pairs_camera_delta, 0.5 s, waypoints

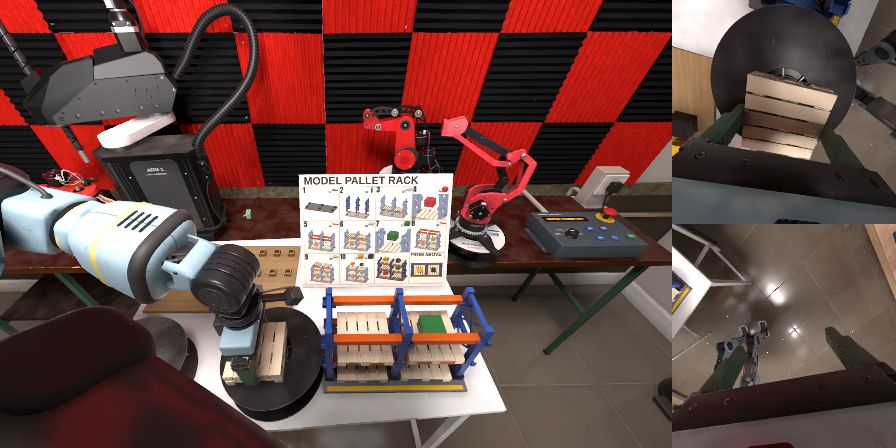R 472 258 140, 1 77 64, 89 29 -35, 110. L -149 233 502, 0 77 64, 5 64 -77, 99. Base. Head 27 40. Camera 600, 0 -77 -64

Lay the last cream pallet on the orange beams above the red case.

R: position x=+0 y=+0 z=+0 | L: position x=+3 y=-18 z=-14 rotation rx=+0.0 ry=+0.0 rz=+0.2 grip=-10 | base forward=+0 left=+0 turn_left=+0.0
